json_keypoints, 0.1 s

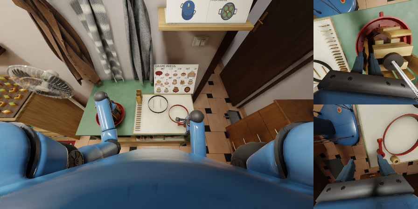R 321 -218 176, 0 0 -100, 100 -3 0, 67. L 458 349 166, 1 0 -100, 33 95 0, 19. Base. Head 0 61. Camera 96 0 936, 49 0 -87, 0 -100 0
{"right": {"points": [321.0, -218.8, 295.7, 277.8, -217.2, 175.7, 364.4, -219.4, 175.7]}, "left": {"points": [457.2, 349.5, 286.3, 464.1, 367.4, 166.2, 451.5, 330.7, 166.3]}, "base": [0.0, 0.0, 0.000], "head": [0.001, 1.060]}

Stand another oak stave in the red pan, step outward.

{"right": {"points": [320.9, -219.1, 295.8, 277.7, -217.5, 175.8, 364.3, -219.6, 175.8]}, "left": {"points": [457.1, 348.8, 289.2, 464.2, 367.1, 169.2, 451.4, 329.9, 169.2]}, "base": [0.0, 0.1, 0.000]}
